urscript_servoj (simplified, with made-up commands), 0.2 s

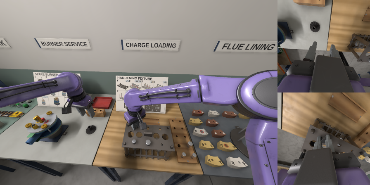R joints 132 5 59 99 -26 -76 55, 414 42 1017, 0 0 -100, 62 -79 0, 16. L joints 159 57 27 114 -32 -96 58, 441 310 1067, 0 0 -100, -12 -99 0, 47. Torso joints 756. Base. Camera 136 6 1483, 77 5 -63, 7 -100 0
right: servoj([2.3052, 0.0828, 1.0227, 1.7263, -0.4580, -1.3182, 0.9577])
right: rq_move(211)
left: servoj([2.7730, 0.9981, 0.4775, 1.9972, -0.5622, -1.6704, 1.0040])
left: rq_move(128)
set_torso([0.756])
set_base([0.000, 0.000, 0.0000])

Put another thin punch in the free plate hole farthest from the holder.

right: servoj([2.3043, 0.0830, 1.0210, 1.7299, -0.4631, -1.3117, 0.9578])
right: rq_move(255)
left: servoj([2.7733, 0.9982, 0.4774, 1.9973, -0.5613, -1.6711, 1.0041])
set_base([0.000, 0.000, 0.0005])
